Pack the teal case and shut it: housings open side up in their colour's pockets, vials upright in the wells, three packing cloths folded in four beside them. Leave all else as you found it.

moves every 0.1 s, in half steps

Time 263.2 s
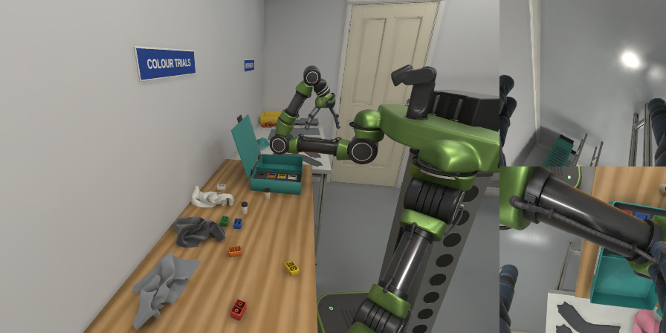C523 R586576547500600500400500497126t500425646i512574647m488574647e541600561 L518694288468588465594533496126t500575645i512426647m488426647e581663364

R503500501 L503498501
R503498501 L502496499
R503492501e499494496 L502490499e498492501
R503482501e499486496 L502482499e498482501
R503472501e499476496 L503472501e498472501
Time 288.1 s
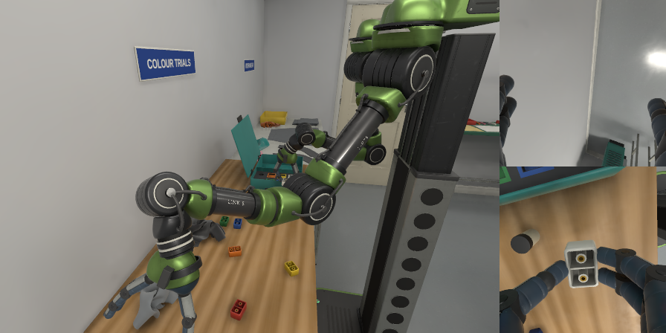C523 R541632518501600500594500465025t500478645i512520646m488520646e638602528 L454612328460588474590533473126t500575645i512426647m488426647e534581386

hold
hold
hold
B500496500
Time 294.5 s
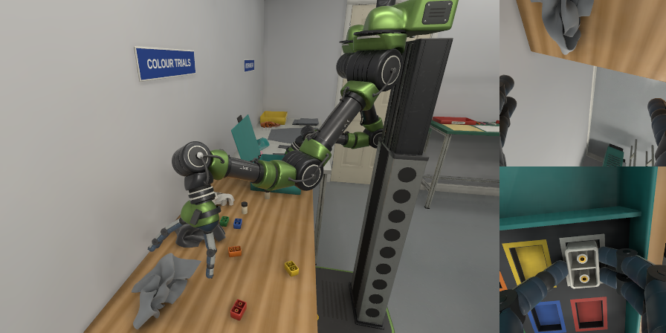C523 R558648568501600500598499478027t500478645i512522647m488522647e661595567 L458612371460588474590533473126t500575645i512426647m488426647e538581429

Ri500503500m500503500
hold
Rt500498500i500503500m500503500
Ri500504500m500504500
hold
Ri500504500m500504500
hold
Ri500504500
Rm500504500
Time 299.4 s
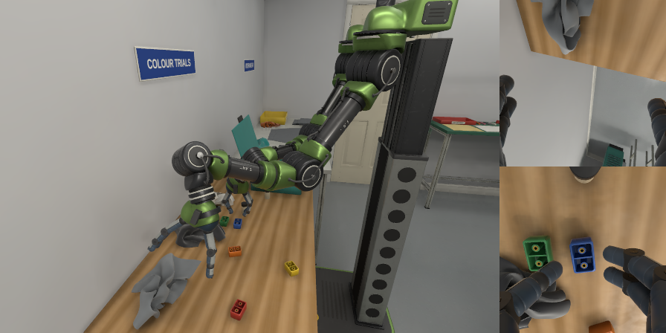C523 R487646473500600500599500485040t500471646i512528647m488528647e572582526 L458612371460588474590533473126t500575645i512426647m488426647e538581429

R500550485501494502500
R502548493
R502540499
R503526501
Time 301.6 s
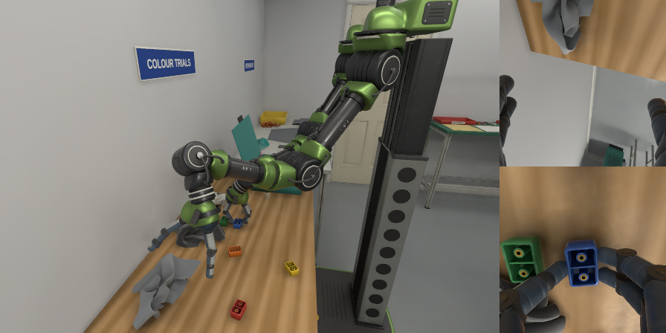C523 R487655472500600500599500487026t500478646i512522647m488521647e569578524 L458612371460588474590533473126t500575645i512426647m488426647e538581429

Rt500513495i500490497m500490497
Rt500513495i500489496m500489496
Ri500489497
hold
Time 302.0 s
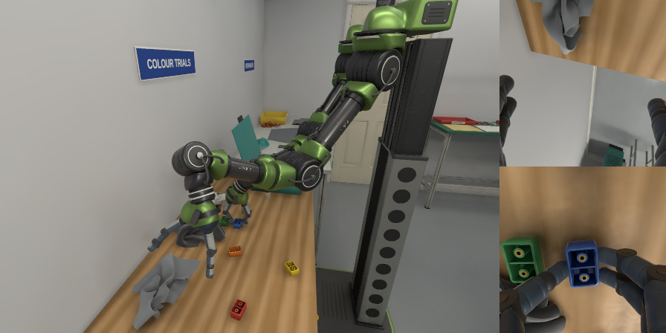C523 R487655472500600500599500487025t500479645i512521646m488521647e569578524 L458612371460588474590533473126t500575645i512426647m488426647e538581429

hold
R503476503
R504452505
R510422512
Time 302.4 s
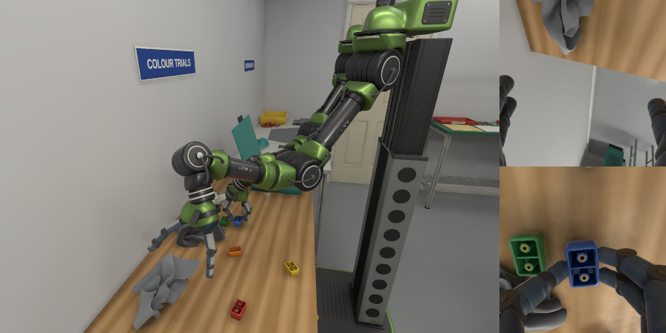C523 R487651472499600500599501487025t500479645i512521647m488521647e570580524 L458612371460588474590533473126t500575645i512426647m488426647e538581429

R521408525
R539418550502502499500
R558442578
R570464595501504497500
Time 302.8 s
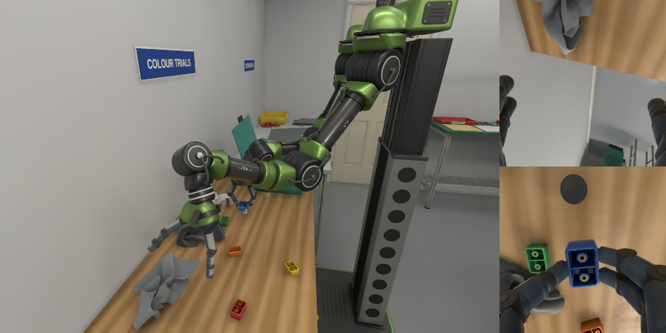C523 R493638480499600500599501486025t500479645i512521647m488521647e577587531 L458612371460588474590533473126t500575645i512426647m488426647e538581429

R575476602499504498500
R575480604499504498500
R577482603502504499500
R577482603502504499500
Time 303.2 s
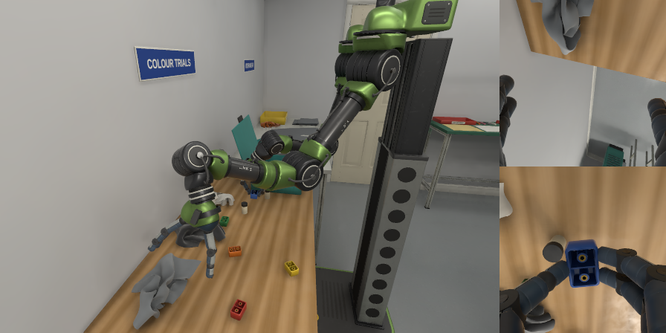C523 R506634498499600500599501484025t500479645i512521647m488521647e590598544 L458612371460588474590533473126t500575645i512426647m488426647e538581429

R577482603502504499500
R575486604
R572488607501504497500
R570494608
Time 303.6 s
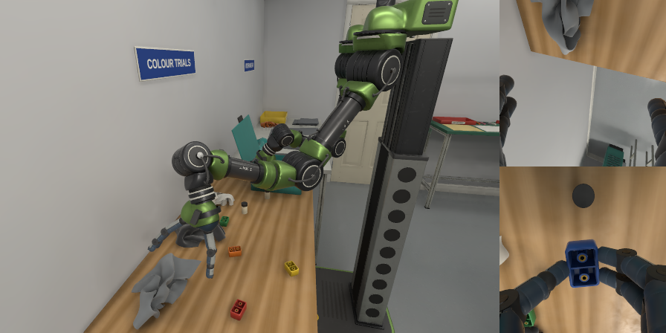C523 R517632513499600500598501482025t500479645i512521647m488521647e603603555 L458612371460588474590533473126t500575645i512426647m488426647e538581429

R569496610502504499500
R567500611
R566500609500504500500
R566500609
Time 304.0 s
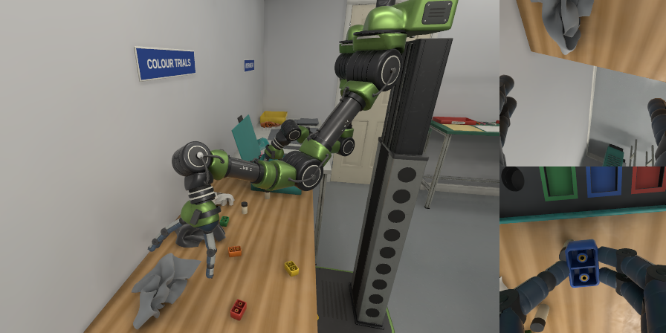C523 R529632534500600500598500480025t500479645i512521647m488521647e618605565 L458612371460588474590533473126t500575645i512426647m488426647e538581429

R564502608
R559516601502502499500
R553534586
R535550558502502499500
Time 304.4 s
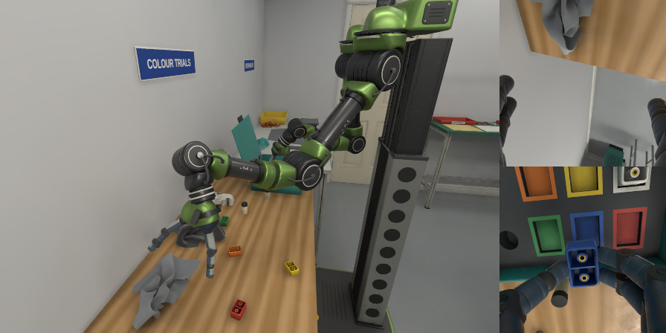C523 R539635550500600500598500479025t500479645i512521647m488521647e634604571 L458611371460588474590533473126t500575645i512426647m488426647e538581429

R520556529
R507542508
hold
hold
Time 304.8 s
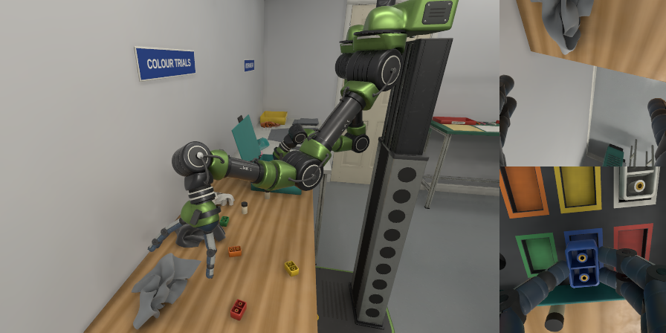C523 R540642552500600500598500478025t500479645i512521647m488521647e639603572 L458612371460588474590533473126t500575645i512426647m488426647e538581429

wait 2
R503502501
R503506501
R504510501
R506514500
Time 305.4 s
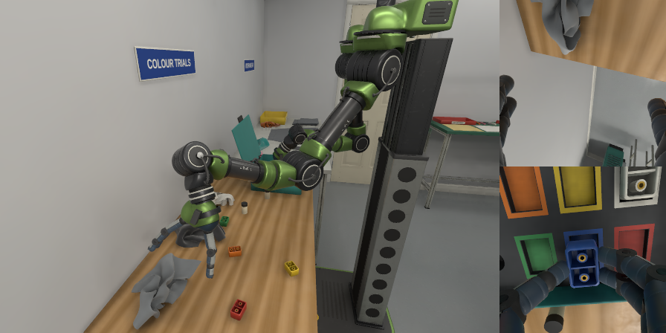C523 R540642552500600500598500478025t500479645i512521647m488521647e639603572 L458612371460588474590533473126t500575645i512426647m488426647e538581429

R506516500
R504516501
R503516501
R501516502
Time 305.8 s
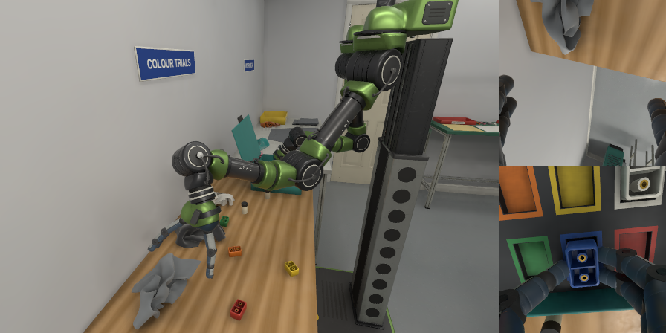C523 R541646552500600500598500478025t500479645i512521647m488521647e640603572 L458612371460588474590533473126t500575645i512426647m488426647e538581429

R503514501
R503510501
R503506501
R503502501499500503500
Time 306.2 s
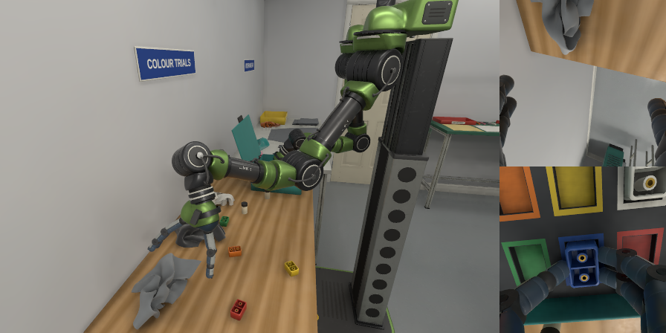C523 R541648552500600500598500478025t500479645i512521647m488521646e640602572 L458612371460588474590533473126t500575645i512426647m488426647e538581429

Rt500511496i500488496m500488496
hold
hold
hold
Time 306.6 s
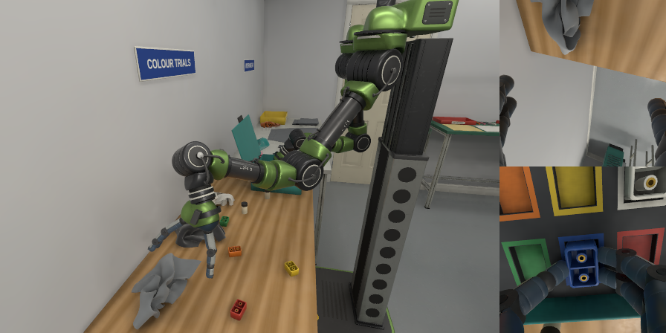C523 R541648552499600500598501478025t500479645i512521646m488521646e641602572 L458612371460588474590533473126t500575645i512426647m488426647e538581429

hold
Rt500506499i500495499m500494499
Rt500501500i500500501m500500501
Rt500499500i500502500m500502500
Rt500498500i500503500m500503500
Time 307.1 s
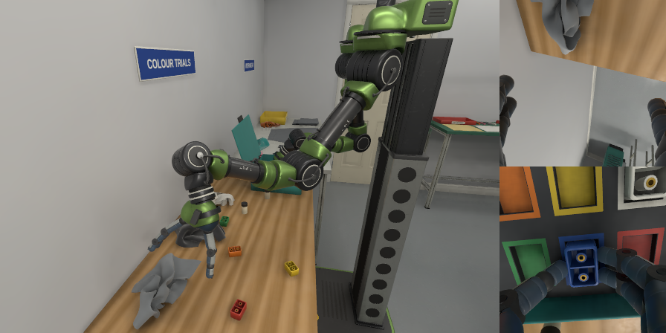C523 R541648552499600500598501478028t500477645i512522647m488522647e641602572 L458612371460588474590533473126t500575645i512426647m488426647e538581429

Rt500497500i500504500m500504500
Rt500496500i500504500m500504500
Ri500505500m500505500
hold
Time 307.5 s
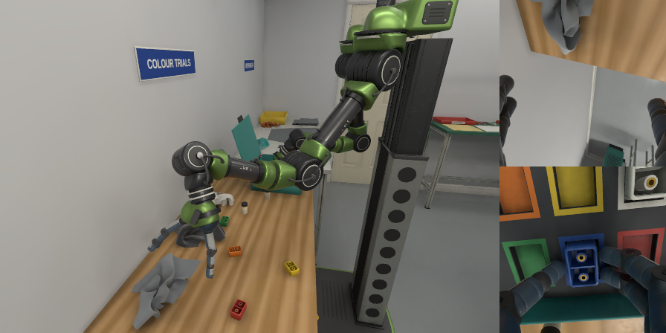C523 R541648552499600500598501478035t500473645i512525646m488525646e641602572 L458612371460588474590533473126t500575645i512426647m488426647e538581429

Ri500504500m500504500
hold
Rt500500499
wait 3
R503480501
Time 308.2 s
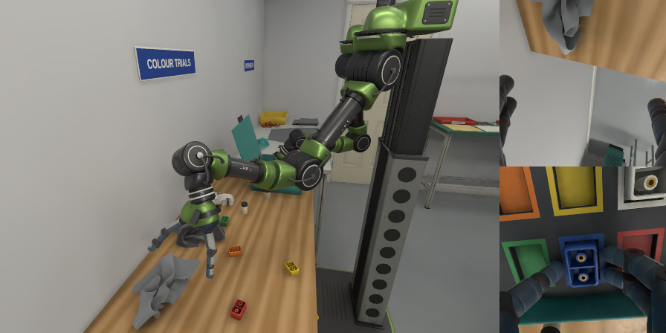C523 R541648552499600500598501478037t500473644i512528646m488528646e641602572 L458612371460588474590533473126t500575645i512426647m488426647e538581429

R500456500499502498500
R490428488t500500501i500500501m500500501
R477416474497500499500t500499501
R456434449496500501500i500499500m500499500
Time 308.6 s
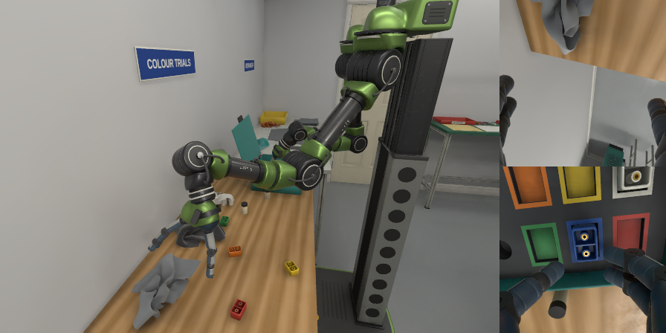C523 R539638550500600499597500478038t500473645i512528647m488528647e637603571 L458611371460588474590533473126t500575645i512426647m488426647e538581429

R437462428494500500500i500499500
R426486412492500501500t500499500
R420496406492500501500
R422498405492500502500
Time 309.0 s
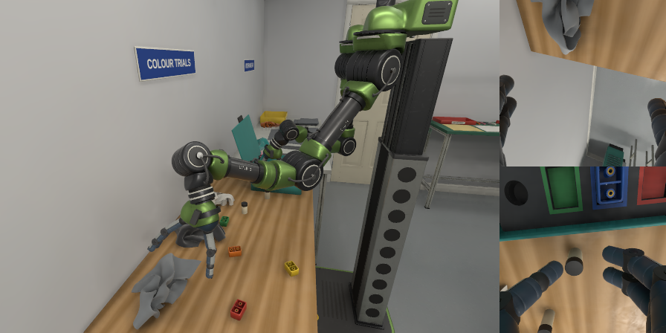C523 R525634534500600495597499478039t500472645i512528647m488527646e620605566 L458612371460588474590533473126t500575645i512426647m488426647e538581429

R420498408490500503500
R420500408490500503500
R420502408490500503500
R420506408492500502500
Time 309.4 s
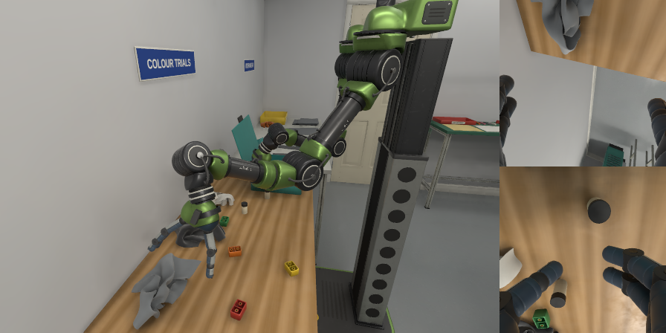C523 R511634518499600491597499478039t500471645i512527647m488527646e605604558 L458611371460588474590533473126t500575645i512426647m488426647e538581429

R419510410492500502500
R420514412492500502500
R420518412492500502500
R420518412492500502500
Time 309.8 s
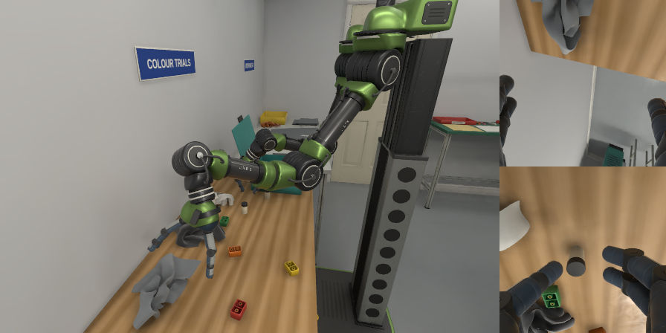C523 R497637503498599487597499478039t500471645i512527647m488527646e590599549 L458612371460588474590533473126t500575645i512426647m488426647e538581429

R418518413493500504500
R418518413493500504500
R418520413
R422528414
